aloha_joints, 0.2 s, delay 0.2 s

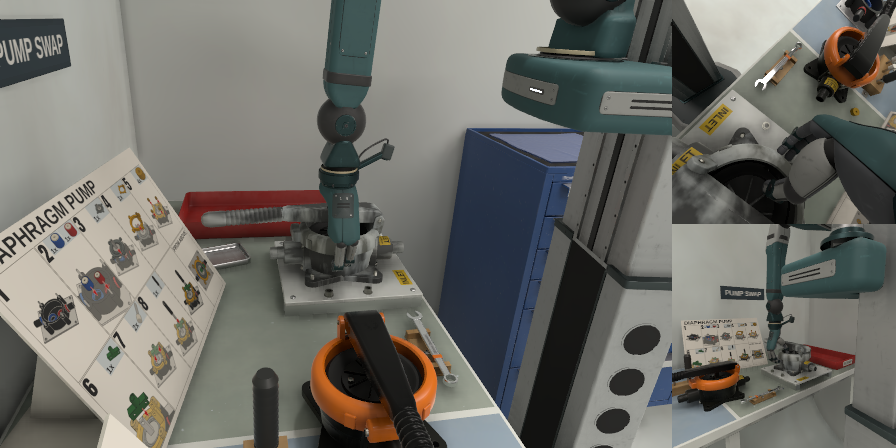R joints -9 59 117 4 -87, 417 22 103, 6 -60 -80, -7 80 -60, 41, tips 15 18 124, 21 74 125, 4 75 125. Torso joints 863. Base. Camera 455 801 478, -3 -92 -39, -100 2 4
[-0.154, 1.030, 2.041, 0.067, -1.510, 0.43, 0.015, 0.018, 0.124, 0.021, 0.074, 0.125, 0.004, 0.075, 0.125, 0.863, 0.000, 0.000, 0.000]

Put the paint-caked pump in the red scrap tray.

[-0.154, 1.030, 2.042, 0.067, -1.510, 0.26, 0.015, 0.025, 0.125, 0.021, 0.064, 0.125, 0.004, 0.066, 0.125, 0.863, 0.000, 0.000, 0.000]
